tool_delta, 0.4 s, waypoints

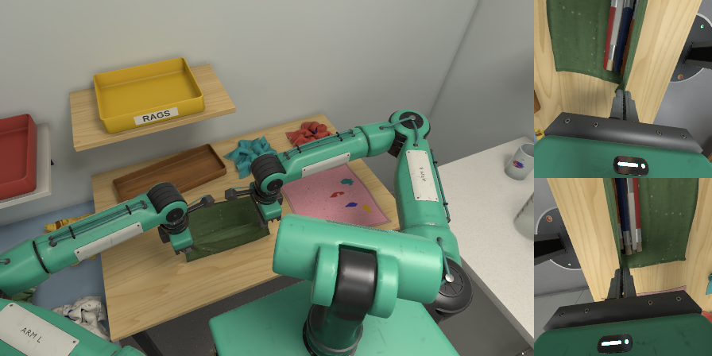R -8 817 571, -7 100 3, -39 -5 92, 3. L -210 822 490, 3 100 6, 39 4 -92, 3. Base. Camera 921, 0 74 67, 100 -1 0

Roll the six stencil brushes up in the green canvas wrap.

R500502500500500500501 L500497500500500500501 B500500500
